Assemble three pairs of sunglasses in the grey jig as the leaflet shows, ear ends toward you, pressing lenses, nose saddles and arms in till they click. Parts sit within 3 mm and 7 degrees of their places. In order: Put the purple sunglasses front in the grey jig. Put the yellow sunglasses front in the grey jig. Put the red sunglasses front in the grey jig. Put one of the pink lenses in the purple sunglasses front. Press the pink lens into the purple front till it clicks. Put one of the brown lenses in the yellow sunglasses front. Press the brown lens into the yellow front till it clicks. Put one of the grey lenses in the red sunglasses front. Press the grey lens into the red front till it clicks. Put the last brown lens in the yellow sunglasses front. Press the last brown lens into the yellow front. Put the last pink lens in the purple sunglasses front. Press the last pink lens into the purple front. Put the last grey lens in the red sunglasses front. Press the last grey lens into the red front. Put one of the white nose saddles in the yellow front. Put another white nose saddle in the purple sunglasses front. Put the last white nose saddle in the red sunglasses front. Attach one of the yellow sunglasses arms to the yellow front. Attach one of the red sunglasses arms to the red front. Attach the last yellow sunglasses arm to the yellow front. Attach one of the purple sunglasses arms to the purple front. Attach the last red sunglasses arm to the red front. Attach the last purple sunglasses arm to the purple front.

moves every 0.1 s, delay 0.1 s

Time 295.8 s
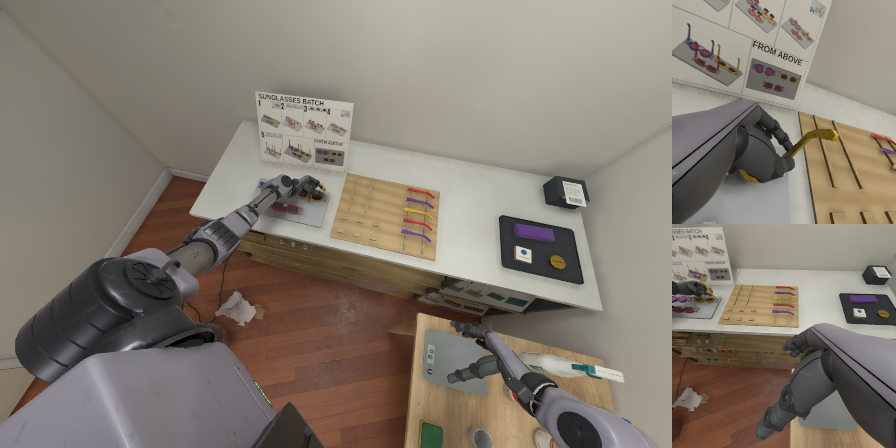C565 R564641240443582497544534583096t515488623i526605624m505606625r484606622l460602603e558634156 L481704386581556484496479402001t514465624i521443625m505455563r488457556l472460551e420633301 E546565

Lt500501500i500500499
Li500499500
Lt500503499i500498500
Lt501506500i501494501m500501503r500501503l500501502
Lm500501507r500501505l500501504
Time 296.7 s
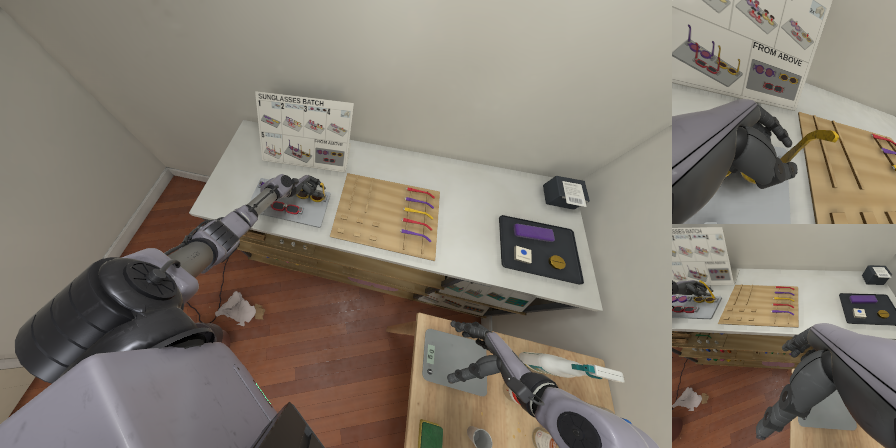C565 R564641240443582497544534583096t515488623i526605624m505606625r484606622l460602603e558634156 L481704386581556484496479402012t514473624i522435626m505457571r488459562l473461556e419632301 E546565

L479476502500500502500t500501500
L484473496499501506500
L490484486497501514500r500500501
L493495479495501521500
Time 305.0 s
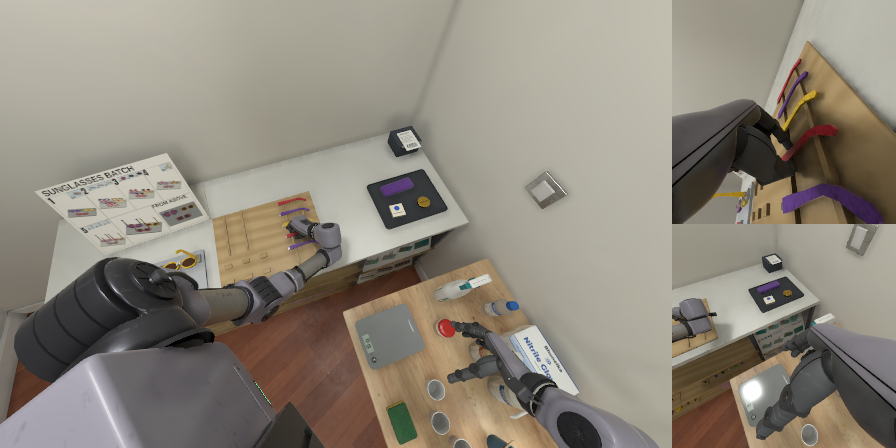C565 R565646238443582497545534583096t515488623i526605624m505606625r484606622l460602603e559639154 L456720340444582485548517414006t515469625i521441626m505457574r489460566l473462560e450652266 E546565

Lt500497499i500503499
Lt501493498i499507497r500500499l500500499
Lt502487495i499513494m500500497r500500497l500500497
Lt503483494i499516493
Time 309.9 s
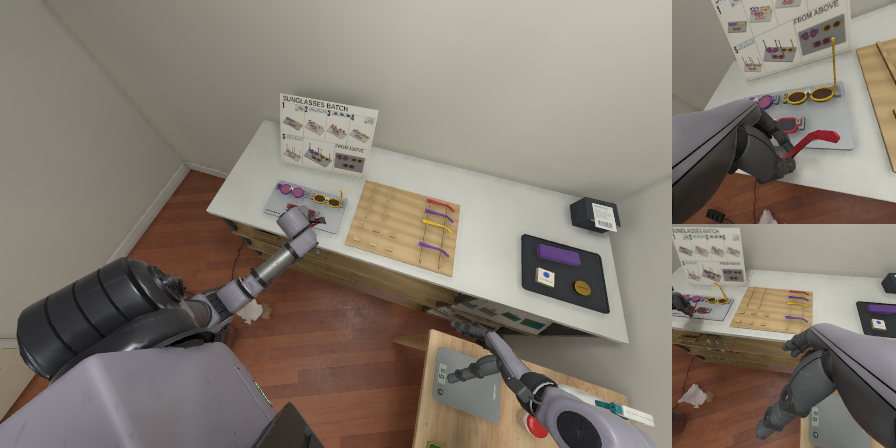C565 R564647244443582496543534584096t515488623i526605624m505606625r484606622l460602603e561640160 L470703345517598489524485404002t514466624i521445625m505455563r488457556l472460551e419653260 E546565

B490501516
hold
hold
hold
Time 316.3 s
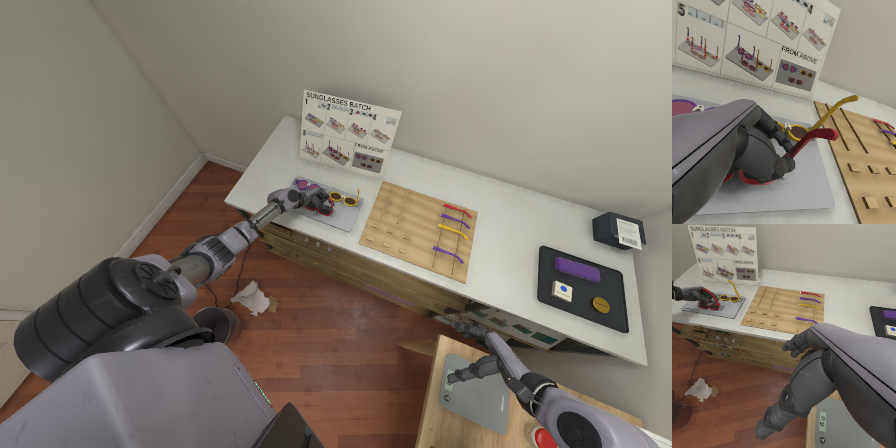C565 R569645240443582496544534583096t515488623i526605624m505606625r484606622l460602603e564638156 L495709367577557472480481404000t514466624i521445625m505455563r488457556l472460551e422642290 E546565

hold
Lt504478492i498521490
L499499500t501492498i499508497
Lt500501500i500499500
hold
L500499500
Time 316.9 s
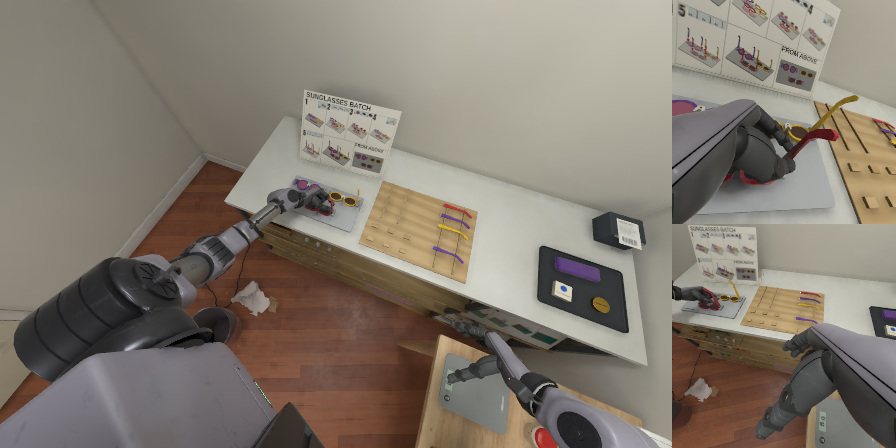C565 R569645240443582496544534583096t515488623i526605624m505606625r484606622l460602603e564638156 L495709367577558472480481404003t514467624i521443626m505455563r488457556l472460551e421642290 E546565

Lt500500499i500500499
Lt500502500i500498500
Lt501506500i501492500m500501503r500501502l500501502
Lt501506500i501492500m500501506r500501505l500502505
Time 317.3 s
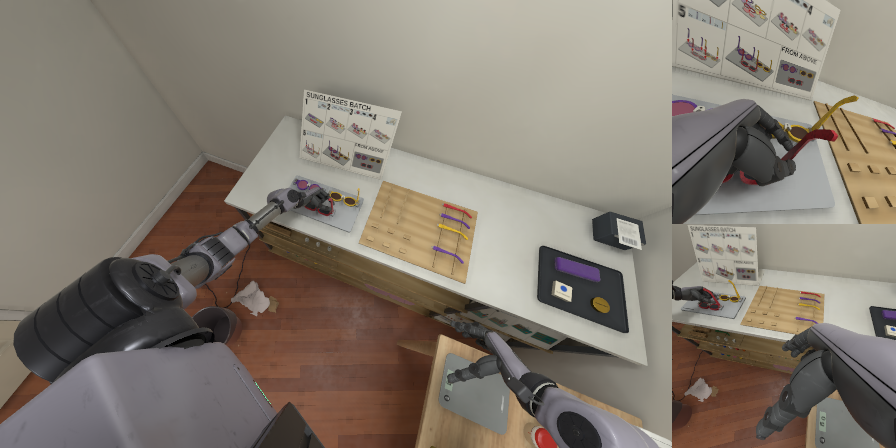C565 R569645240443582496544534583096t515488623i526605624m505606625r484606622l460602603e564638156 L495709367577558472480481404006t514469624i521442625m505455563r488457556l472460551e421642290 E546565

Lt501503500m500500507r500501505l501502506
Li500498500m500500506r500501505l500501505
L497499502t500501500i500498500m500500506r500501505l500501504
L488495505r500501504
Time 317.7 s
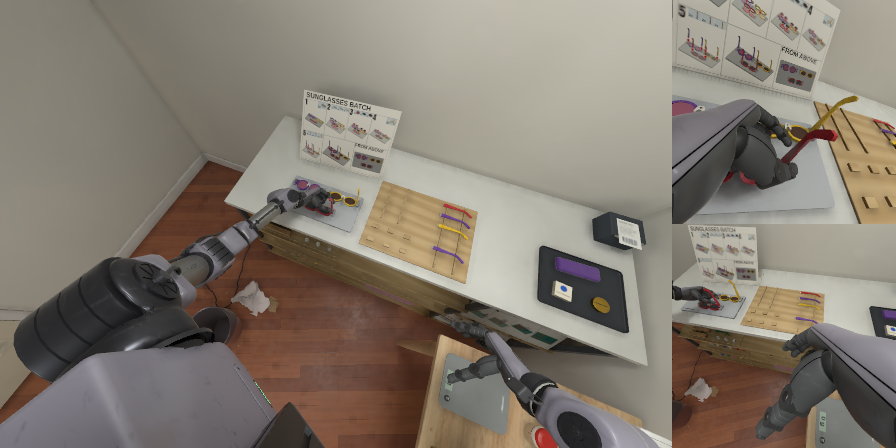C565 R569645240443582496544534583096t515488623i526605624m505606625r484606622l460602603e564638156 L495708367577558472480481404013t515473624i522435625m505456571r488459562l473462557e421642290 E546565

L481488506r500501503
L480476504500500502500
L484473495499500506500
L487482480498499514500
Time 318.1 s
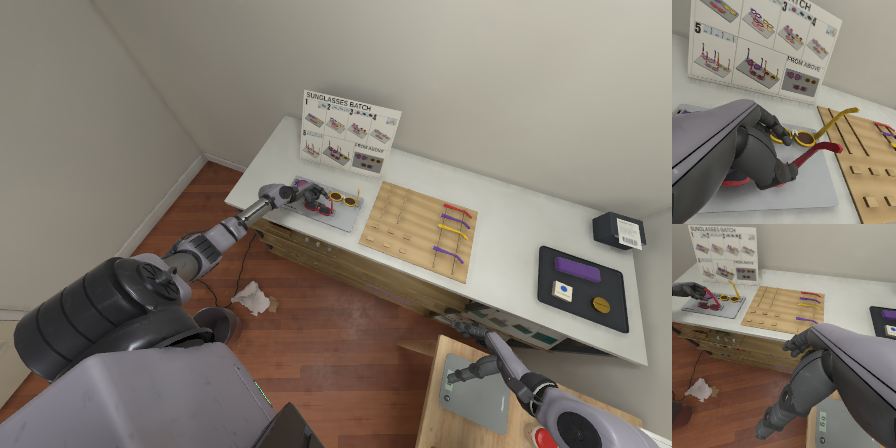C565 R569645240443582496544534583096t515488623i526605624m505606625r484606622l460602603e564638156 L487701369575560472480480404015t514474624i522433625m505456574r489460566l473463559e414639291 E546565

L490494468498498520500
L492499462497497524500
L489500458497495530500
L487502455498494533500
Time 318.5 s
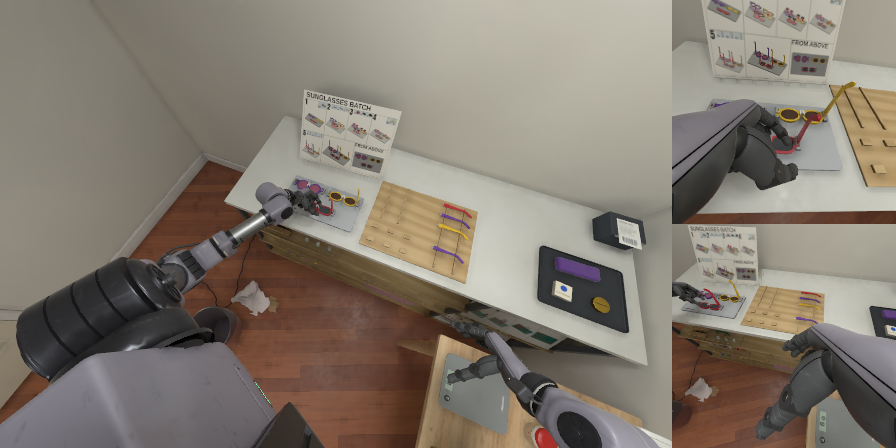C565 R569645240443582496543534583096t515488623i526605624m505606625r484606622l460602603e564638156 L482699355554579472492472404015t514474624i522433625m505456574r489460566l473463559e405640281 E546565

L486503452499494530500
L486504454499494525500
L489504465499496517500
L493502477499498511500
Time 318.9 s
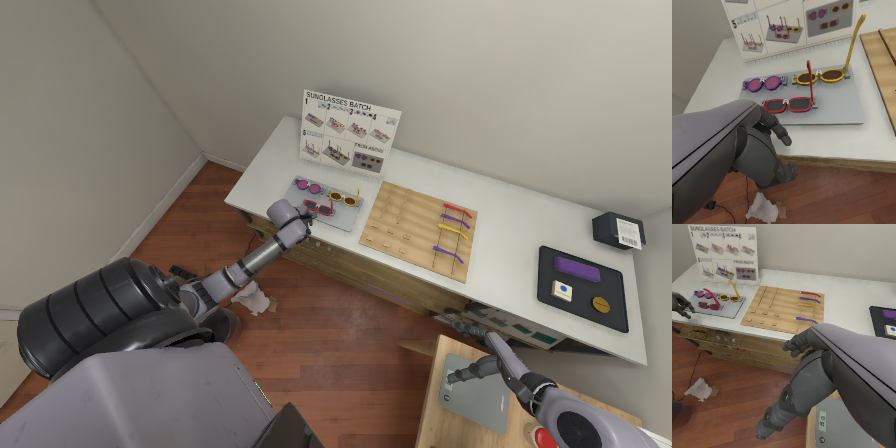C565 R569645240443582496543534583096t515488623i526605624m505606625r484606622l460602603e564638156 L474700337522594474513471405015t514474624i522433625m505456574r489460566l473463559e414648263 E546565

L497501488499499506500
hold
hold
L500501500
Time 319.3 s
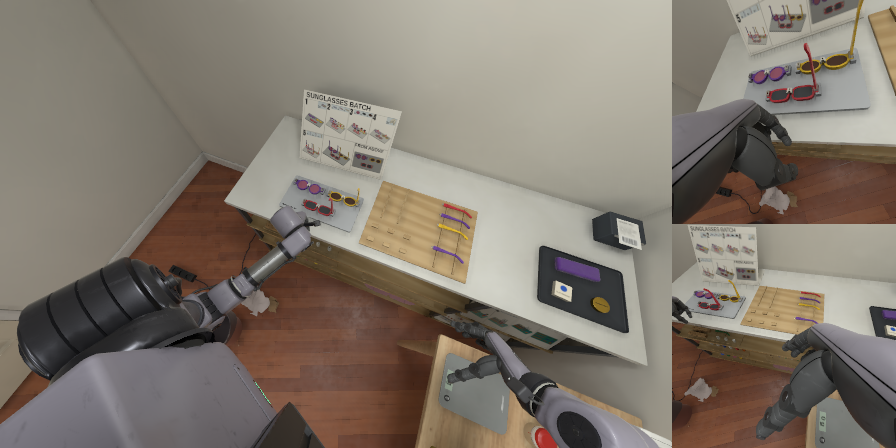C565 R569645240443582496544534583096t515488623i526605624m505606625r484606622l460602603e564638156 L473701332515595474516471406015t514474624i522433625m505456574r489460566l473463559e418650256 E546565

L500501500 B501500498
B506500492
B514499481
B523499468
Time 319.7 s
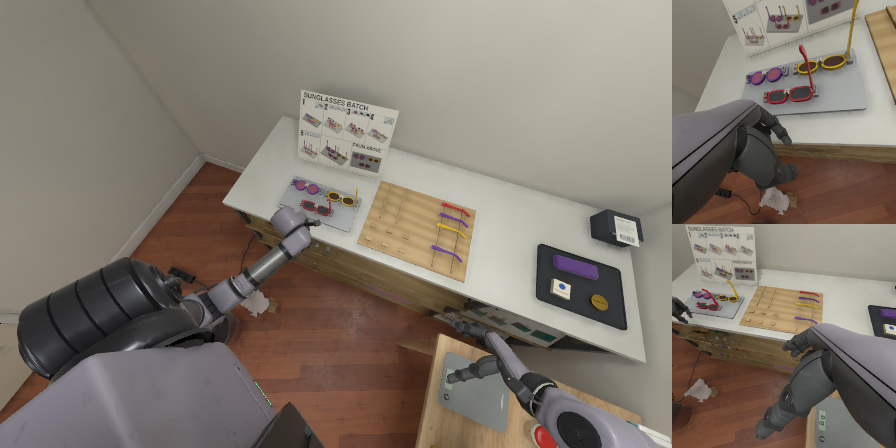C565 R569645240443582497544534583096t515488623i526605624m505606625r484606622l460602603e565638156 L474701333515595473515471405015t514474624i522433625m505456574r489460566l473463559e419650257 E546565

B531498456
B538498446
B544497438
B549496431
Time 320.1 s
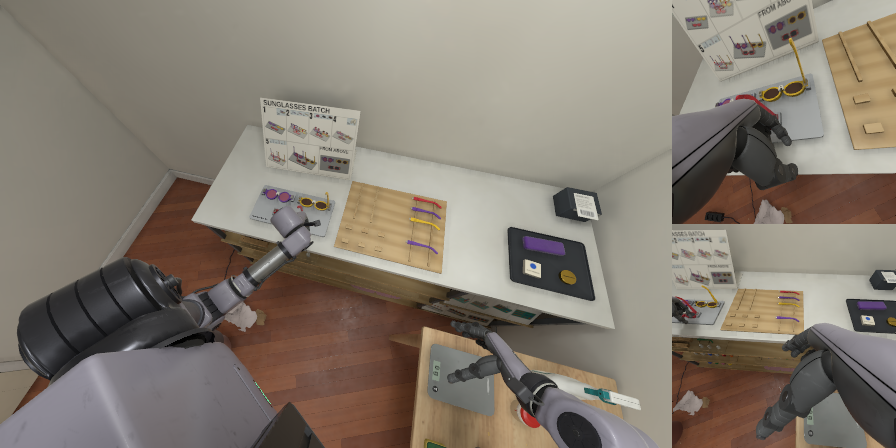C566 R569644240443582498546534582096t515488623i526605624m505606625r484606622l460602603e562637157 L476699336514595473513471405015t514474624i522433625m505456574r489460566l473463559e417648260 E546565

B552495427
B554495423
B554495422
B554495423
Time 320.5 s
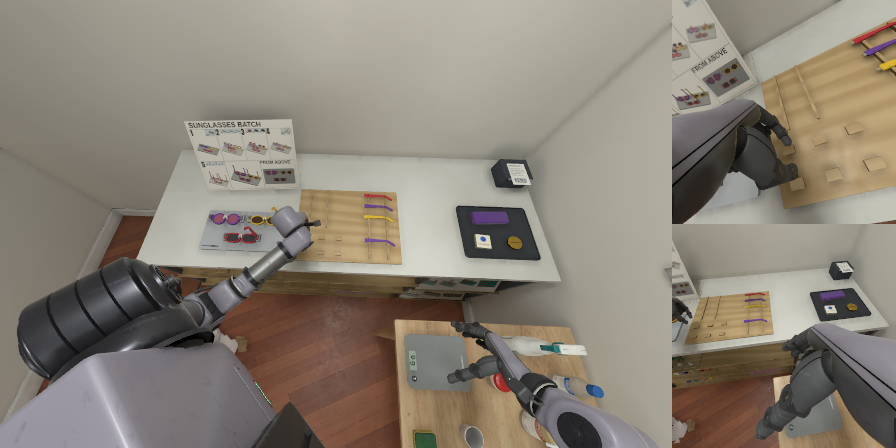C565 R571645239443582498546534582096t515488623i526605624m505606625r484606622l460602603e563639156 L479701335514595473513471405015t514474624i522433625m505456574r489460566l473463559e418650257 E546565

B552495426
B548496432
B542497440
B535498450
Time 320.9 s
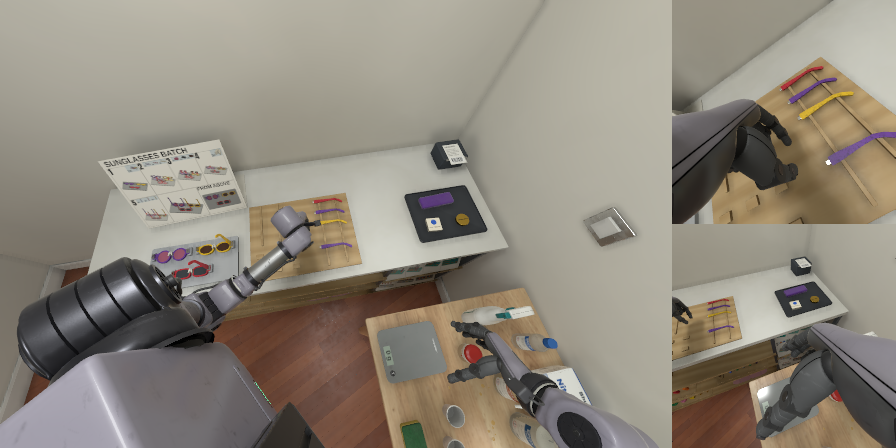C565 R570647240443582498546534582096t515488623i526605624m505606625r484606622l460602603e562641156 L478703336514595473513471405015t514474624i522433625m505456574r489460566l473463559e418652259 E546565

B527498461
B520499470
B512499483
hold
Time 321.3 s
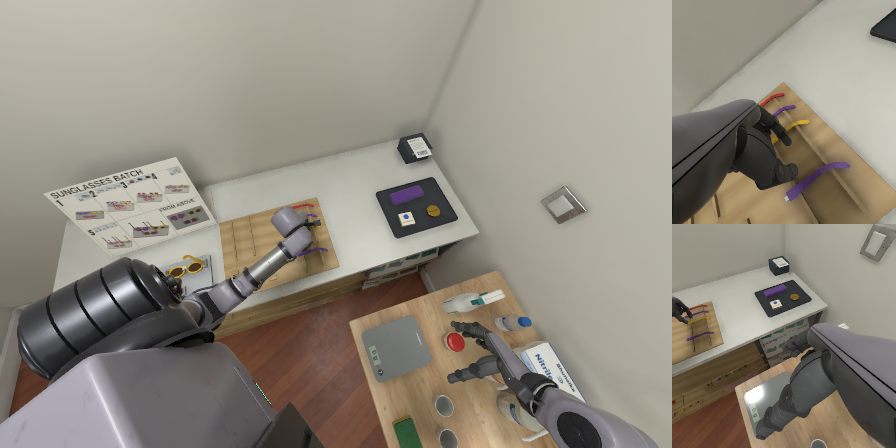C565 R570645240443582497544534583096t515488623i526605624m505606625r484606622l460602603e564639156 L475701334515595473515471405015t514474624i522433625m505456574r489460566l473463559e419650258 E545565

hold
hold
hold
hold
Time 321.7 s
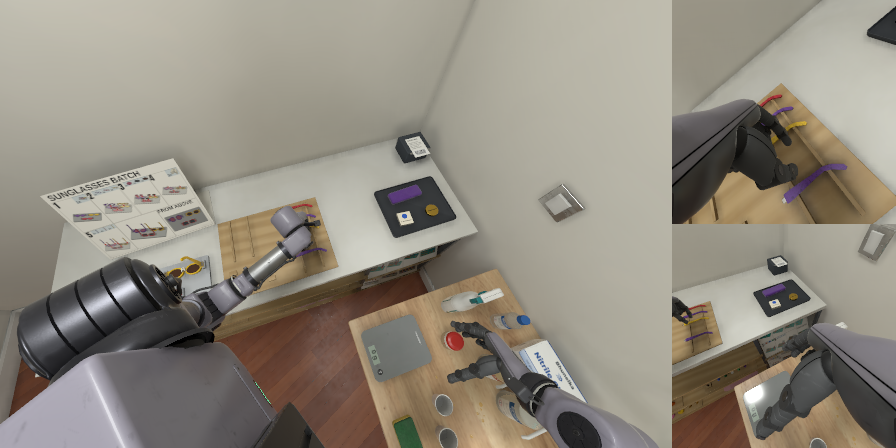C565 R566645240443582497545534583096t515488623i526605624m505606625r484606622l460602603e561639156 L472701334515595473514471405015t514474624i522433625m505456574r489460566l473463559e416650260 E546565

hold
L495502505501498509500
L490504510502495519500
L489505513504491528500
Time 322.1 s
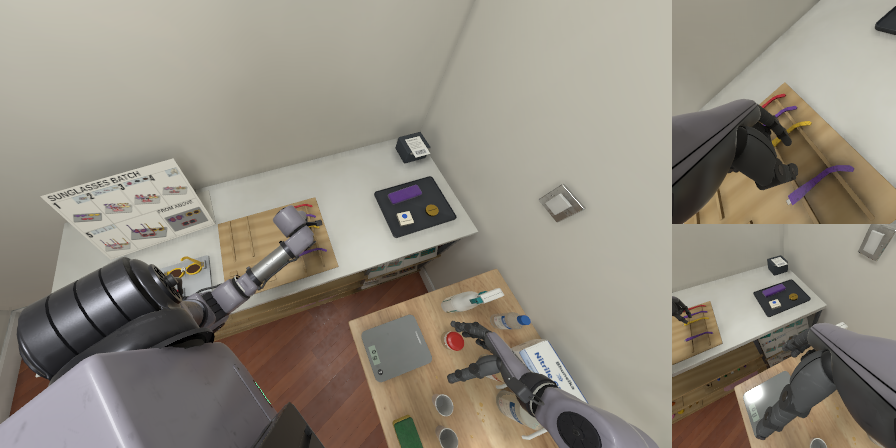C565 R566645240443582497545534583096t515488623i526605624m505606625r484606622l460602603e561639156 L470702336507596475519474405015t514474624i522433625m505456574r489460566l473463559e419650260 E546565

L488508514506489534500
L489516517508488537500
L491522519510489535500
L492522517510492528500
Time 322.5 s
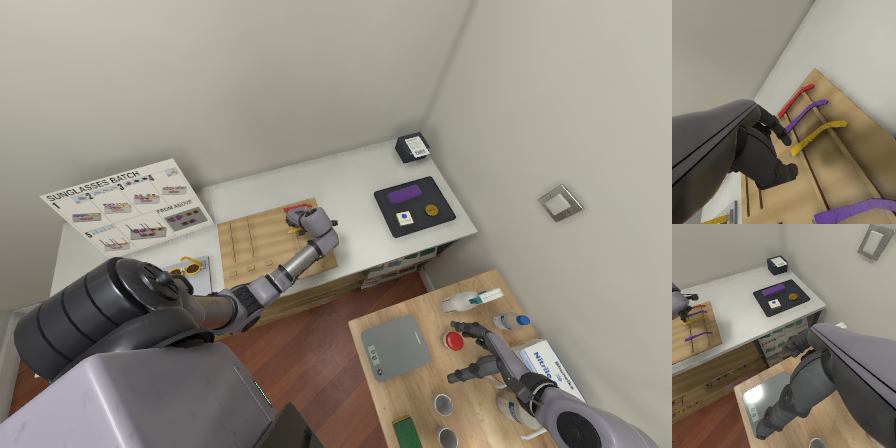C565 R566645240443582497545534583096t515488623i526605624m505606625r484606622l460602603e560639156 L463707343464592481542498409015t514474624i522433625m505456574r489460566l473463559e439653263 E546565

L494517513507495519500
L496510507504498511500
hold
L500501499
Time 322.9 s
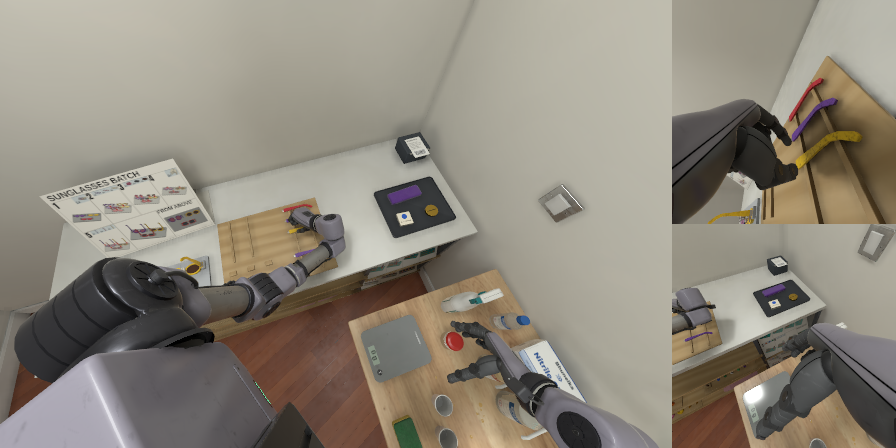C565 R566645240443582497545534583096t515488623i526605624m505606625r484606622l460602603e561639156 L460712348444582486546516413015t514474624i522433625m505456574r489460566l473463559e452651271 E546565

hold
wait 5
L499500500
hold
hold
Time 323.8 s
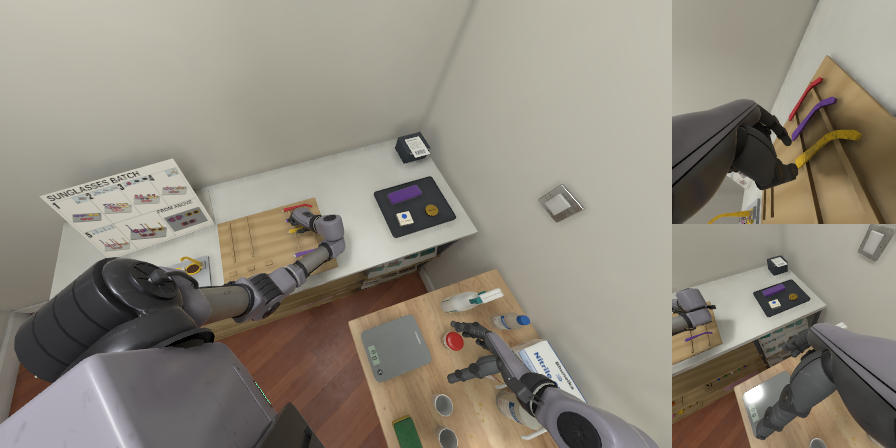C565 R566645240443582497545534583096t515488623i526605624m505606625r484606622l460602603e561639156 L460713348444582486546516412015t514474624i522433625m505456574r489460566l473463559e452651271 E546565

hold
L500509500
L499517500
L499518500
L499513500
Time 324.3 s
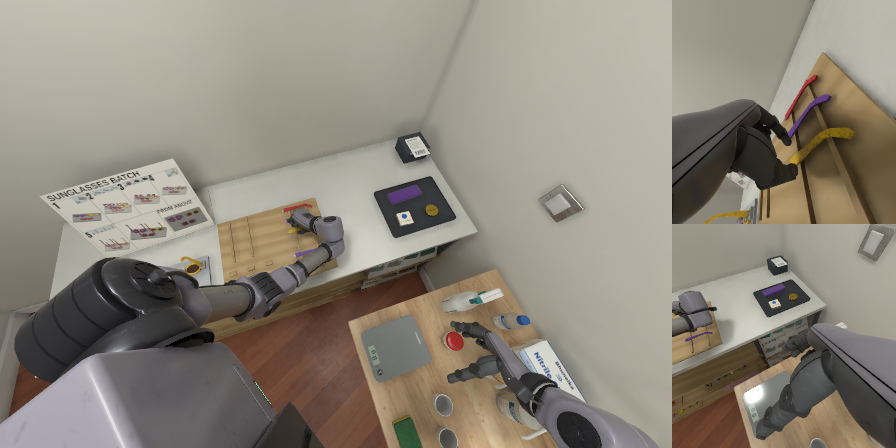C565 R566645240443582497545534583096t515488623i526605624m505606625r484606622l460602603e561639156 L460716348444582486545516412015t514474624i522433625m505456574r489460566l473463559e453650272 E546565

L500507500
hold
hold
hold
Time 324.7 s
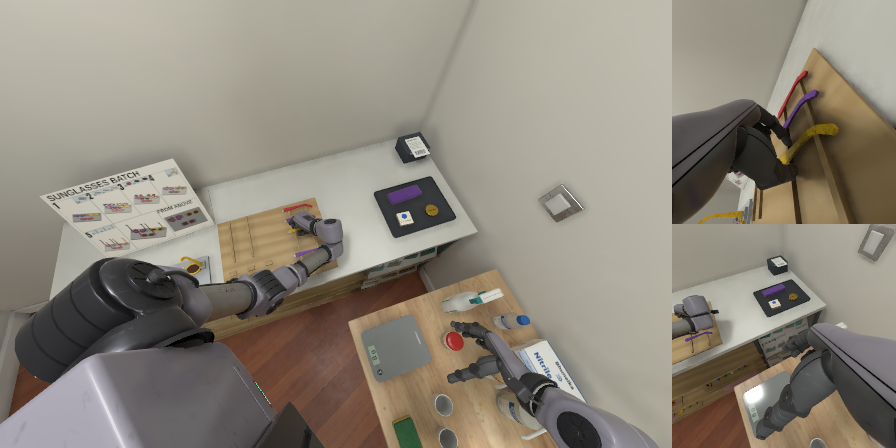C565 R566645240443582497545534583096t515488623i526605624m505606625r484606622l460602603e561639156 L460720348444582486546516412015t514474624i522433625m505456574r489460566l473463559e454650273 E546565

Lt501499500i500501500
Lt501495500i500504500
hold
Li500504500
Lt500497500i500504500
Lt500497500i500504500
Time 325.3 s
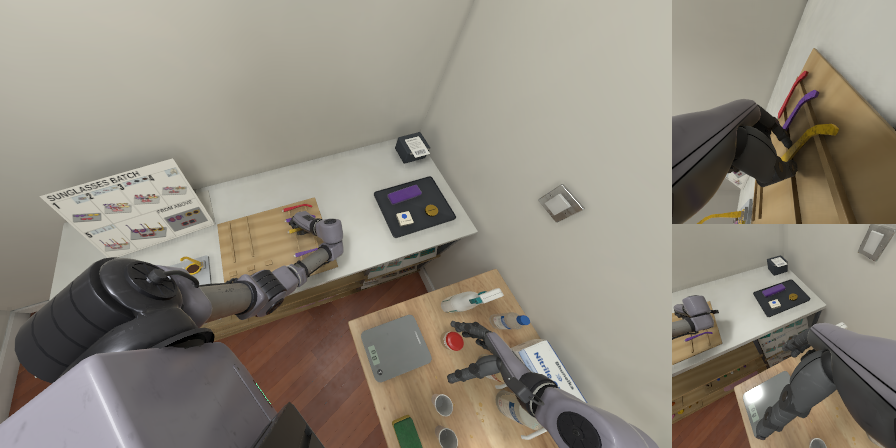C565 R566645240443582497545534583096t515488623i526605624m505606625r484606622l460602603e561639156 L460720348444582486546516412008t515470624i522437625m505456574r489460566l473463559e454650273 E546565

Lt500497500i500504500
Lt500497500i500504500
Lt500497500i500504500
Lt499500500i500501500
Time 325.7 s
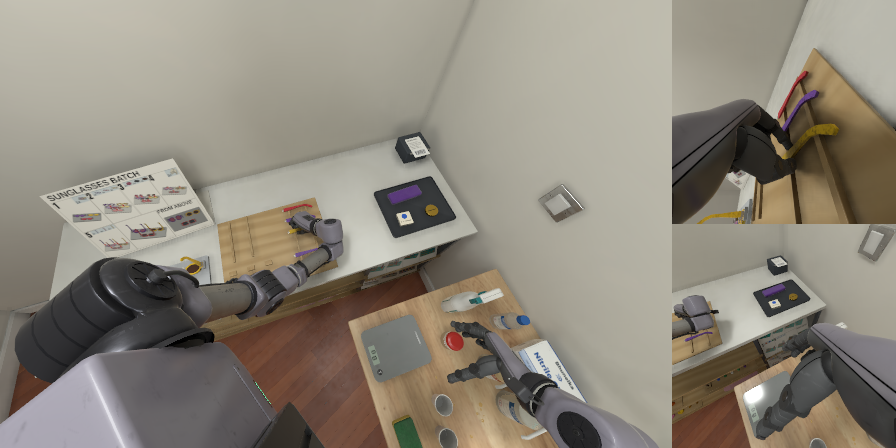C565 R566645240443582497545534583096t515488623i526605624m505606625r484606622l460602603e561639156 L460720348444582486545516412004t515467624i521441626m505456574r489460566l473463559e454650273 E546565

Lt500494498i499506497m500500499r500500499l500500499
Lt501488496i499512495m500500497r500500497l500500498
Lt502485495i499514494l500500497
Lm500500497r500500497
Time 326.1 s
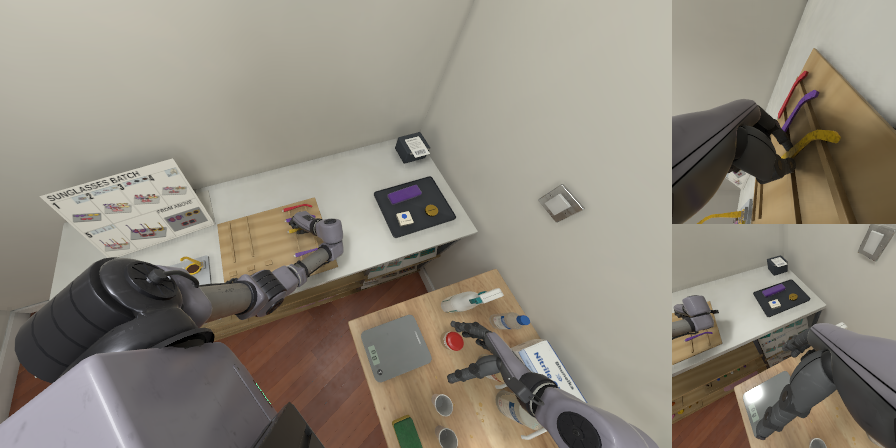C565 R566645240443582497545534583096t515488623i526605624m505606625r484606622l460602603e561639156 L460720348444582486546516412001t514466624i521443625m505456573r489460565l473463558e454650273 E546565

Lm500500497r500500497l500500498
Lt504486496m500500497l500500498
Li499514495m500500497r500500497l500500498
L500498500t504487496i499513495m500500497l500500498
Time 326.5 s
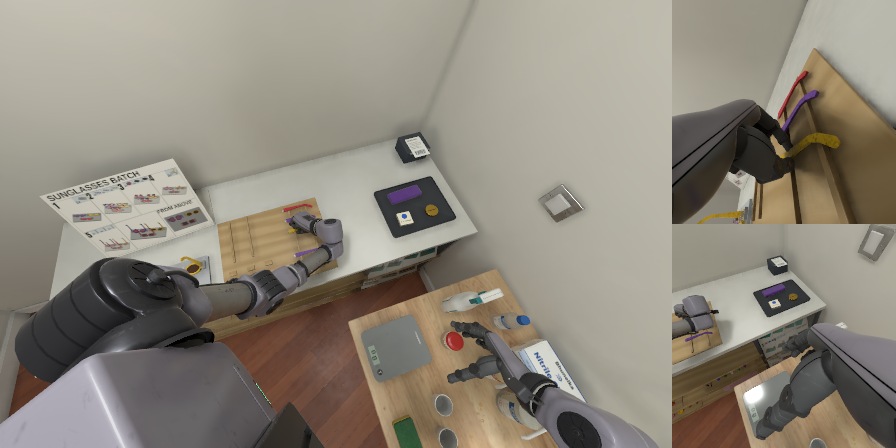C565 R566645240443582497545534583096t515488623i526605624m505606625r484606622l460602603e561639156 L460720348444582486545516412000t514465624i521443625m505456568r489460561l473463555e454650273 E546565

L500488500t504488496i499512495m500500497r500499497l500499498
L500476502500500498500t504489496m500500497l500499498
L503467511500503488500i499511496m500500497r500499498
L506463520499507478500t503489497m500499498r500499498l500499499
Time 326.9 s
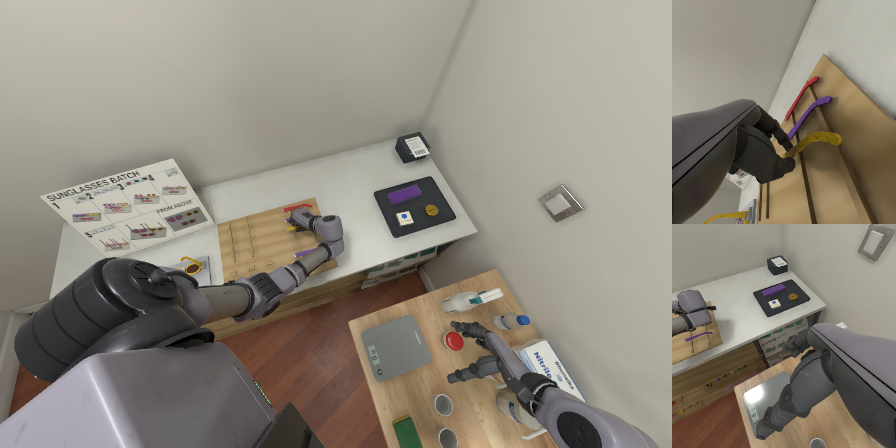C565 R566645240443582497545534583096t515488623i526605624m505606625r484606622l460602603e561639156 L460713348447584486546515412000t514465624i521444625m505456565r488459557l473462553e451651271 E546565

L509466527499511470500t503489497i499510496r500499499l500499499
L512475530499512466500t503490497r500499499
L518486533499512467500l500499499
L522494535499511470500
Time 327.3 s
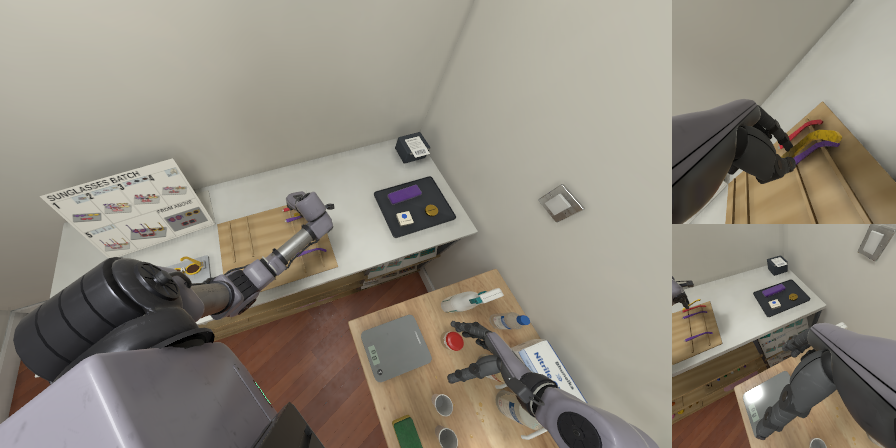C565 R566645240443582497545534583096t515488623i526605624m505606625r484606622l460602603e561639156 L467701360487599490533495406001t515465624i521443625m505455563r488458556l472461551e436651273 E546565

L520498529499508477500
L514499522500505484500
L507501511500502492500
L502501504500500497500
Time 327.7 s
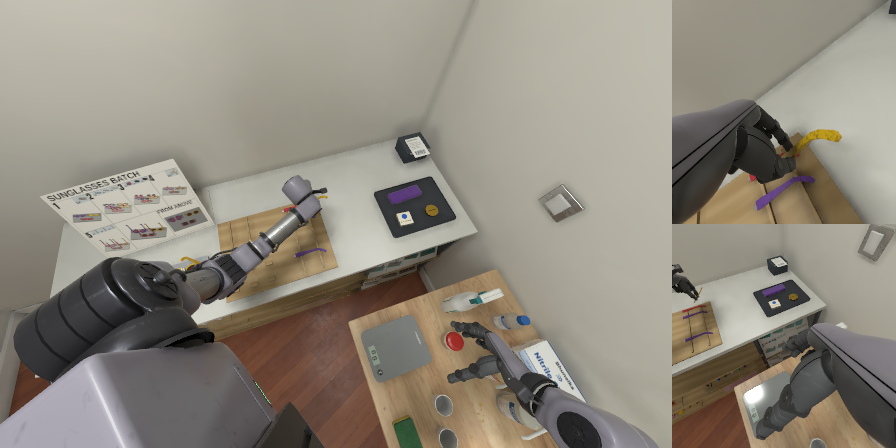C565 R566645240443582497545534583096t515488623i526605624m505606625r484606622l460602603e561639156 L475700371515598489520486403001t515466624i521443625m505455563r488457556l472460551e427648283 E546565

hold
hold
B499500501
B496501506
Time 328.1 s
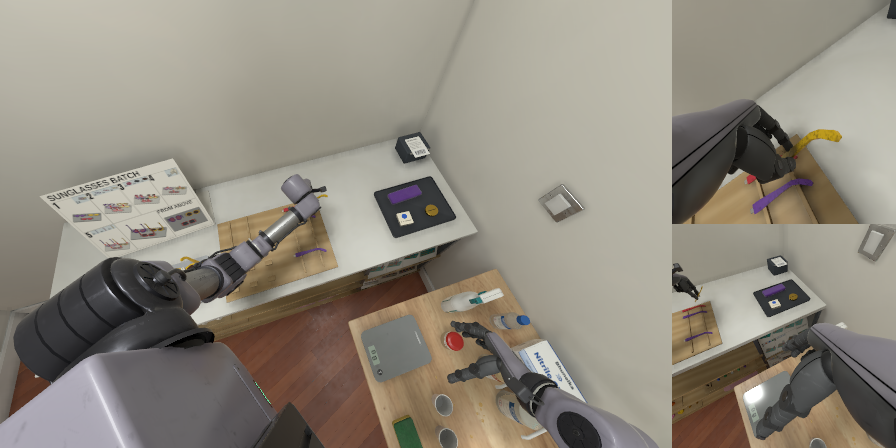C565 R566645240443582497545534583096t515488623i526605624m505606625r484606622l460602603e561639156 L475700371516598489520486403001t515466624i521443625m505455563r488457556l472460551e427647284 E546565

B490504517
B483506529
B475508541
B469510551
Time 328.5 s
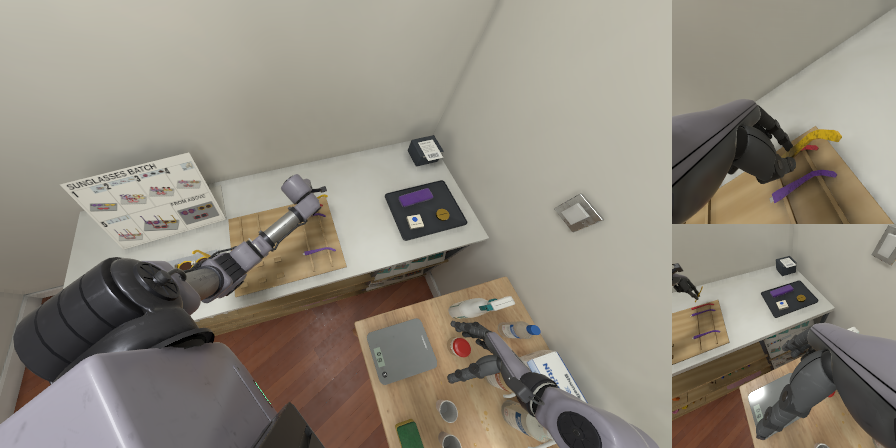C565 R568644244443582496543534584096t515488623i526605624m505606625r484606622l460602603e564637159 L473699373516598489522486404001t515466624i521443625m505455563r488457556l472460551e429646285 E546565

B463511560
B458512568
B456513572
B455513575
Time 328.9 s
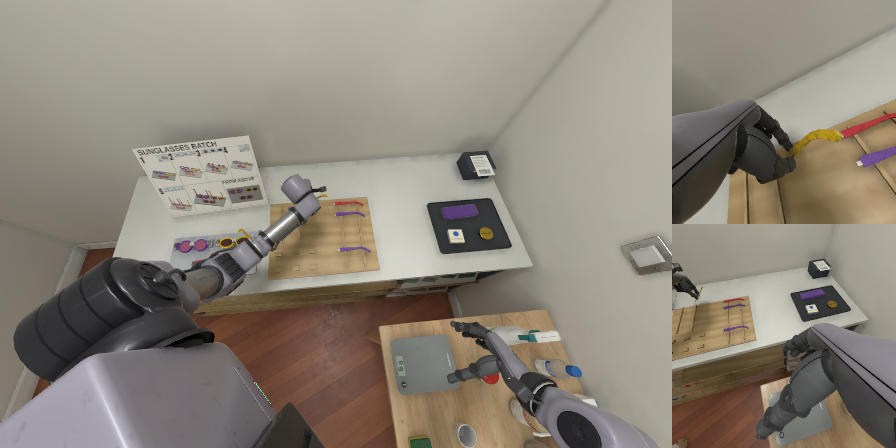C565 R567643245443582494541534585096t515488623i526605624m505606625r484606622l460602603e566636160 L470698372516598489525486404001t515466624i521443625m505455563r488457556l472460551e430645285 E546565

B454513576
B453513578
B455513574
B457513570
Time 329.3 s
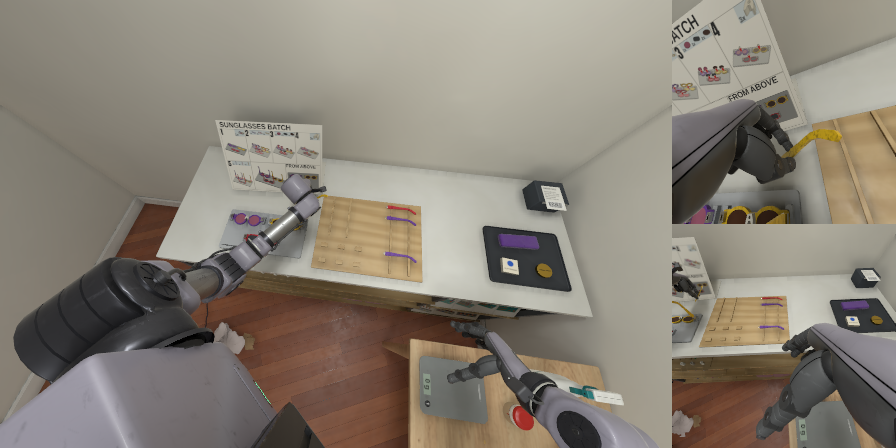C564 R567644244443582495542534584096t515488623i526605624m505606625r484606622l460602603e565638158 L471699372517598489523486404001t515466624i521443625m505455563r488457556l472460551e430646285 E546565

B462512562
B467510555
B473508546
B479507535
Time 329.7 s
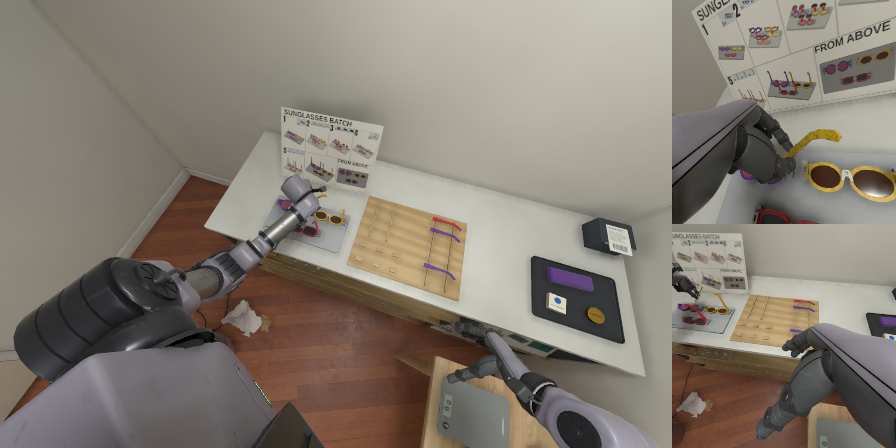C566 R563647240443582496543534584096t515488623i526605624m505606625r484606622l460602603e559640155 L469701369516598489522486403001t515466624i521443625m505455563r488457556l472460551e425648282 E546565

B487505522
B494502510
hold
hold
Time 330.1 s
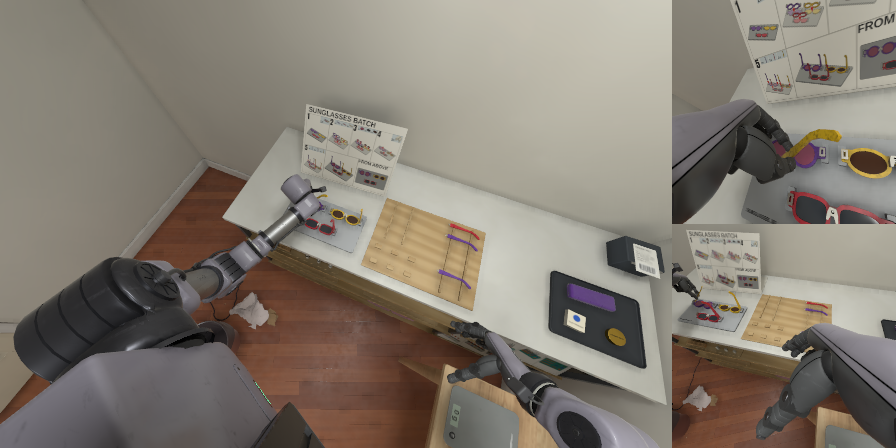C565 R567646240443582496544534583096t515488623i526605624m505606625r484606622l460602603e563640156 L474701370516598489521486403001t515466624i521443625m505455563r488457556l472460551e427648282 E546565

hold
hold
hold
L511501502499502491500
L521502504498505482500
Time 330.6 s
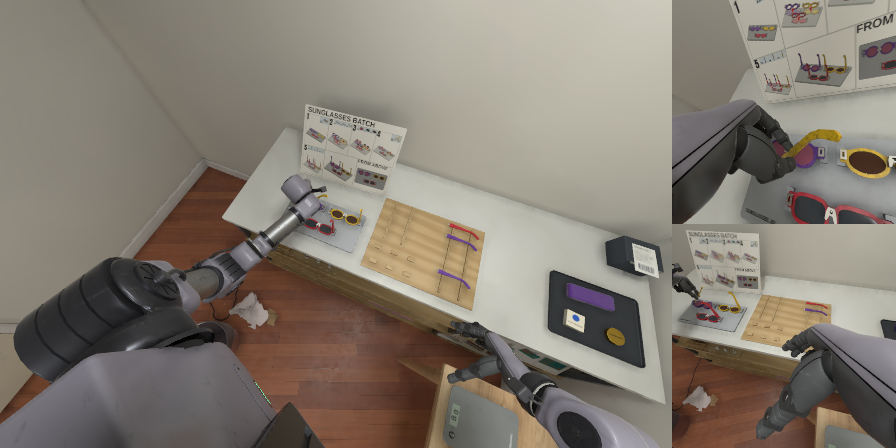C565 R568647240443582496544534583096t515488623i526605624m505606625r484606622l460602603e563640156 L475702370516598489521486403001t515466624i521443625m505455563r488457556l472460551e428649282 E546565

L525503504497508473500
L525505503497511466500
L519508500497511466500
L513511498497509469500
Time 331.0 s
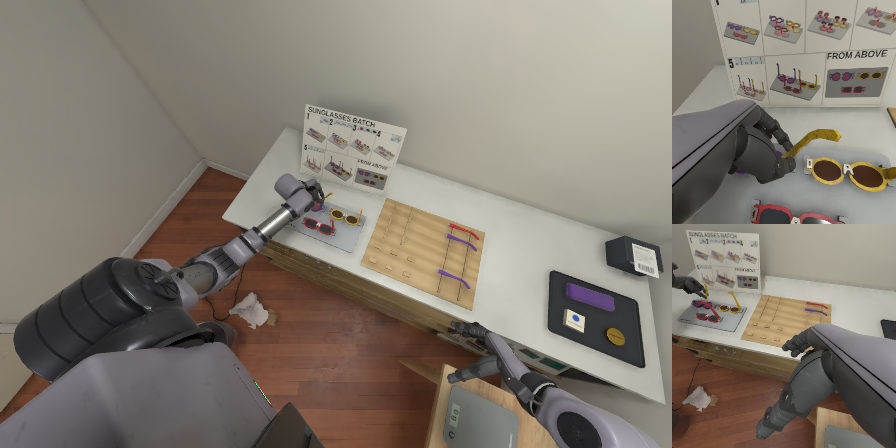C565 R567646240443582496544534583096t515488623i526605624m505606625r484606622l460602603e563640156 L486703371548586482503477403001t515466624i521443625m505455563r488457556l472460551e421646285 E546565

L510512498497507474500
L506510499499506480500
L504507500500504486500
L501503500500502493500
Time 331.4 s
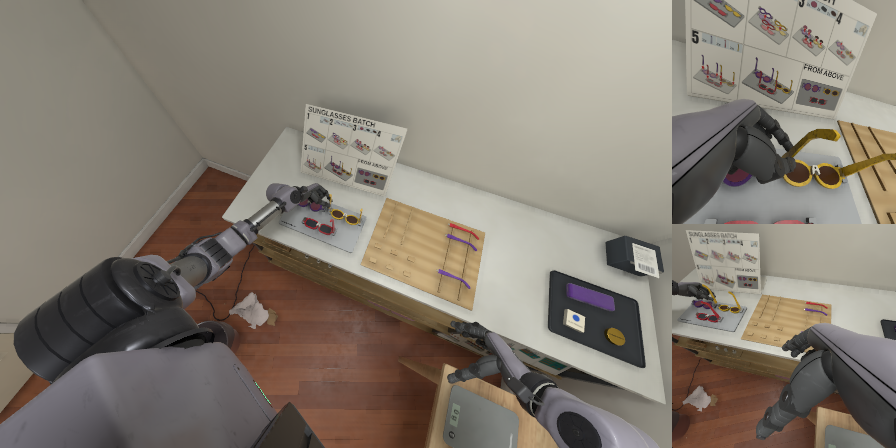C565 R567646240443582496544534583096t515488623i526605624m505606625r484606622l460602603e563640156 L492707370574561472482477404001t515466624i521443625m505455563r488457556l472460551e418643290 E546565

hold
hold
hold
hold
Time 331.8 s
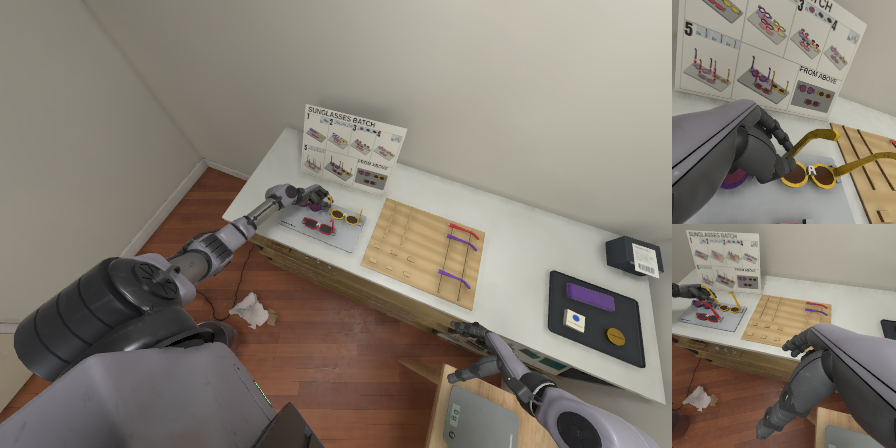C565 R567646240443582496544534583096t515488623i526605624m505606625r484606622l460602603e563640156 L492707370577556470479478405001t515466624i521443625m505455563r488457556l472460551e418642292 E546565

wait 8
L501500500
hold
hold
hold
hold
hold
hold
L500501500500499500500
L500502499
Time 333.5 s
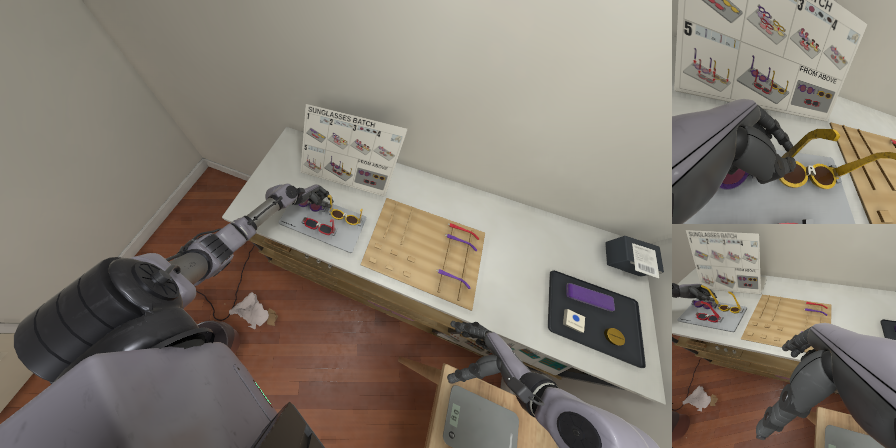C565 R567646240443582496544534583096t515488623i526605624m505606625r484606622l460602603e563640156 L492707370577556470479478405001t515466624i521443625m505455563r488457556l472460551e419642292 E546565

L500504499
L500505500t504489497i499509497
L500503500
L500501500
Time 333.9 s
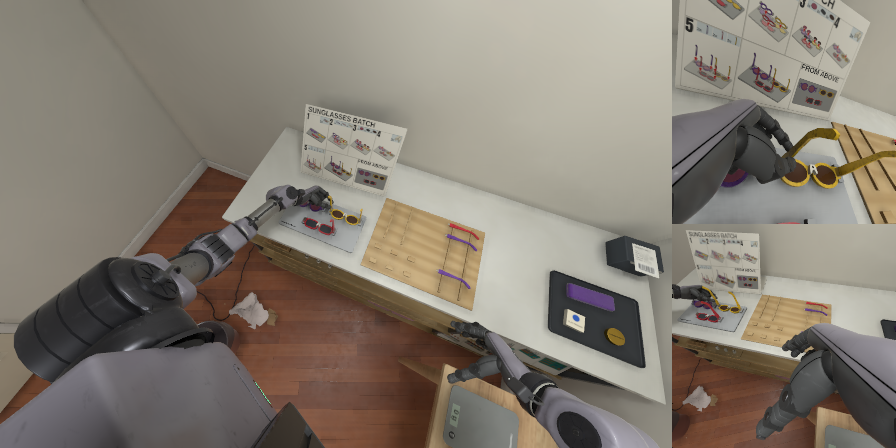C565 R567646240443582496544534583096t515488623i526605624m505606625r484606622l460602603e563640156 L492709369577556471480478404002t515466624i521443625m505455563r488457556l472460551e419642292 E546565

hold
hold
L500502500t502487496i499514495
L500503500t503479492i498521490r500500501
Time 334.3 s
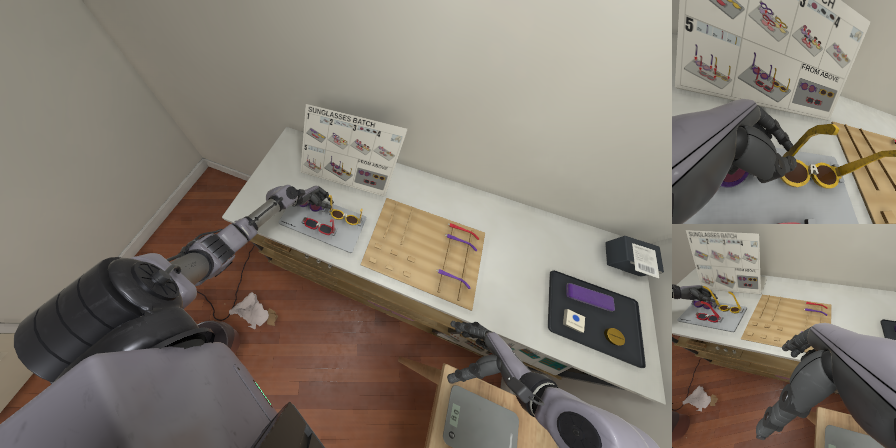C565 R567646240443582496544534583096t515488623i526605624m505606625r484606622l460602603e563640156 L492709369577556471480478404001t516465624i521442626m505455563r488457556l472460551e420642292 E546565

L500504499t503476489i498525487
L500504499t505474489i498526487
L500506498
L499507497r500500499
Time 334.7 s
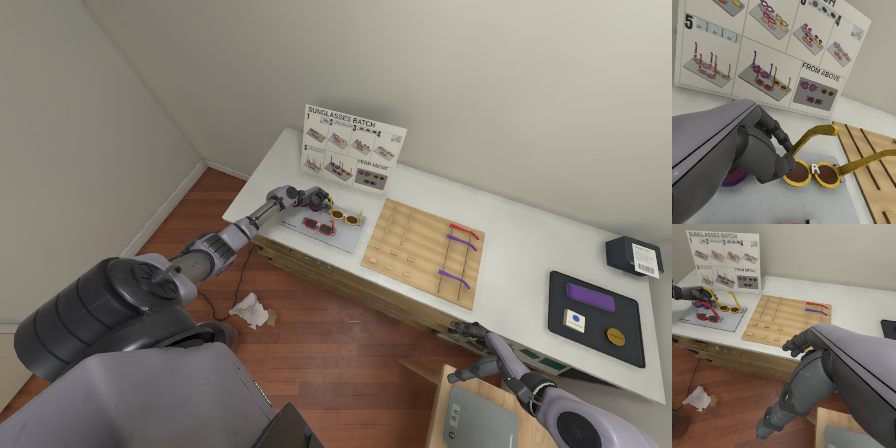C565 R567646240443582496544534583096t515488623i526605624m505606625r484606622l460602603e563640156 L492710369578556471480478404000t515465624i521444625m505455563r488457557l472460551e420642292 E546565

L499508496
L498509495
hold
hold
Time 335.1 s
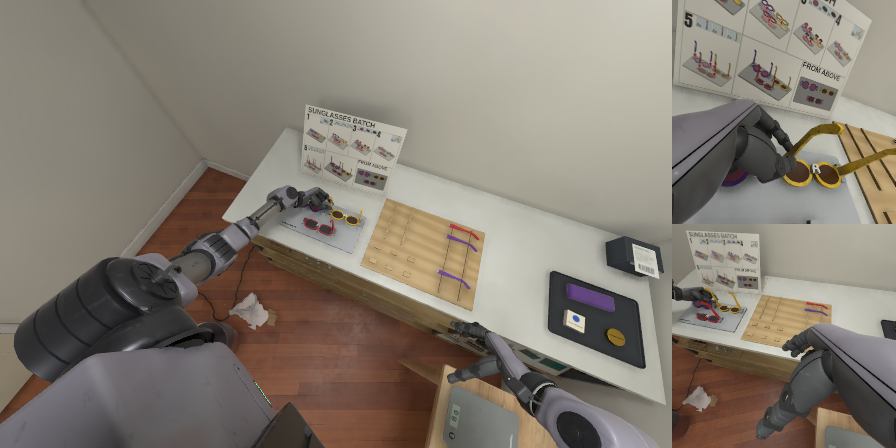C565 R567646240443582496544534583096t515488623i526605624m505606625r484606622l460602603e563640156 L492711369578556471480479404001t517465624i521444625m505455563r488457556l472460551e421642292 E546565

L499505497
L500503498
L500501499t502473489i498524488
L500499499
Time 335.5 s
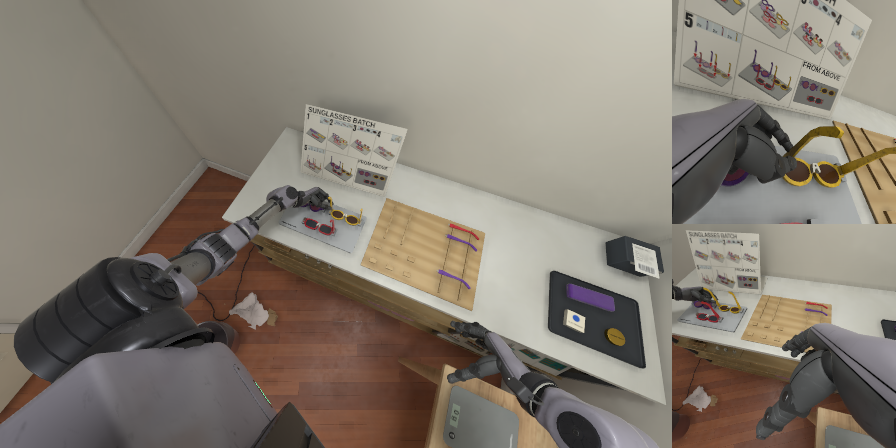C565 R567646240443582496544534583096t515488623i526605624m505606625r484606622l460602603e563640156 L492711369578556471480478404001t516465624i521444625m505455563r488457556l472460551e421642292 E546565

hold
L500500500
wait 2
Lt505477491i498521490
L500500500t502490497i499509497
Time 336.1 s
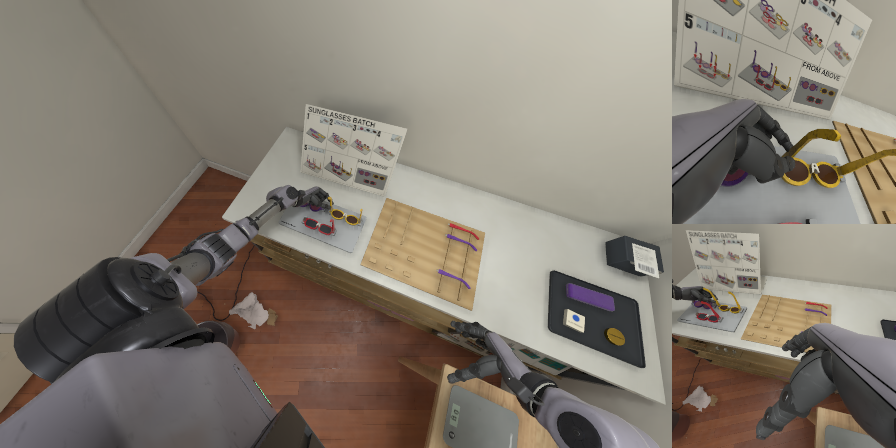C565 R567646240443582496544534583096t515488623i526605624m505606625r484606622l460602603e563640156 L492710369577556471480478404000t514465624i521444625m505455563r488457556l472460551e420642292 E546565

L500499500t500501500i500499500
hold
Lt500501500
Li500500499
Lt500502500i500498500
Lt500506500i500494500m500501502r500501502l500501502
